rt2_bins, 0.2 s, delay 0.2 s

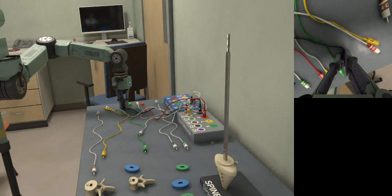R 675 237 779, 3 5 -100, -86 51 0, 11. Base. Camera 608 -1082 1221, 13 94 -30, 99 -16 -6

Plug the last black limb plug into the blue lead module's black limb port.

0 131 125 142 100 129 138 255 128 128 128
